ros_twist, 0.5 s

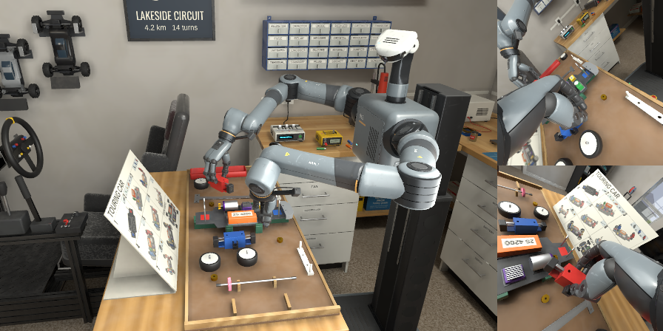R 650 -48 142, -2 0 -100, 78 62 -2, 26, tips 17 24 123, 25 67 125, 6 67 125, -14 43 56. L 517 244 136, 0 0 -100, 14 99 0, 3, tips 17 -37 123, 24 -57 125, 6 -57 125, -13 -41 66. Base. Camera 670 1166 737, -10 -91 -41, -99 10 1

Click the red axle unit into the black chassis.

right_twist: {linear: {x: 0.096, y: 0.189, z: 0.040}, angular: {x: 0.00, y: 0.00, z: -1.07}}
right_gripper: {position: 0.011}
right_thumb: {thumb_x: -0.002, thumb_y: -0.010, thumb_z: 0.004}
right_index: {index_x: 0.000, index_y: 0.006, index_z: 0.000}
right_middle: {middle_x: 0.000, middle_y: 0.006, middle_z: 0.003}
right_ring: {ring_x: 0.000, ring_y: 0.000, ring_z: 0.000}
left_twist: {linear: {x: 0.000, y: 0.000, z: 0.000}, angular: {x: 0.00, y: 0.00, z: 0.00}}
left_gripper: {position: 0.003}
left_thumb: {thumb_x: 0.000, thumb_y: 0.000, thumb_z: 0.000}
left_index: {index_x: 0.000, index_y: 0.000, index_z: 0.000}
left_middle: {middle_x: 0.000, middle_y: 0.000, middle_z: 0.000}
left_ring: {ring_x: 0.000, ring_y: 0.000, ring_z: 0.000}
cmd_vel: {linear: {x: 0.000, y: 0.000}, angular: {z: 0.000}}
